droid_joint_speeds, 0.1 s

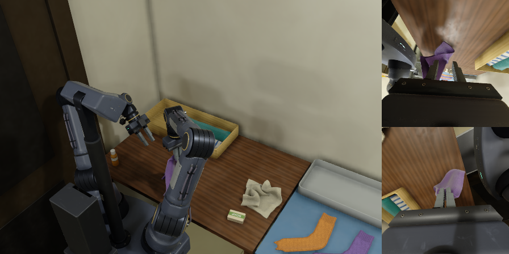R joints -23 21 21 104 -23 72 -18, 350 -25 218, 0 0 -100, -95 32 1, 4. L joints 22 21 9 103 17 66 -112, 415 200 156, -6 -65 -76, 100 -3 -5, 34. Torso joints 493. Base. Camera -607 -828 1376, 62 47 -63, 57 -82 -5

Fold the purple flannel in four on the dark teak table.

[0.07, -0.11, 0.05, -0.29, 0.07, 0.38, -0.43, 0.98, 0.08, 0.00, 0.09, 0.23, 0.29, -0.13, -0.20, 0.69, 0.000, 0.000, 0.000, 0.00]
